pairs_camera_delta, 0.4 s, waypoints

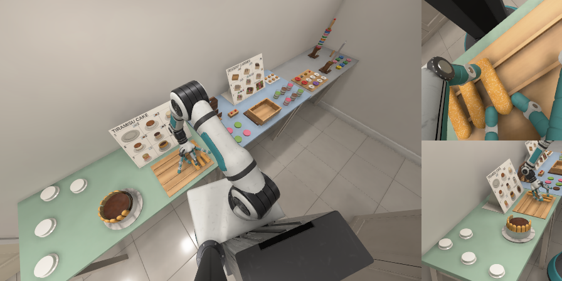R -109 138 913, 37 85 37, -45 -18 88, 54, tips 0 -35 146, 113 -37 129, 21 29 146, -20 28 146, -112 -37 129. Base. Camera 888, 0 -54 -84

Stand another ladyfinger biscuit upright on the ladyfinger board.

position x=-2 y=+0 z=+4 rotation rx=-0.1 ry=+0.0 rz=+0.0 grip=-8 thumb thumb_x=+0 thumb_y=+5 thumb_z=-2 index index_x=-8 index_y=+3 index_z=+7 middle middle_x=-2 middle_y=-3 middle_z=-1 ring ring_x=+2 ring_y=-3 ring_z=-1 little little_x=+7 little_y=+3 little_z=+6 | base forward=+1 left=+0 turn_left=+0.0
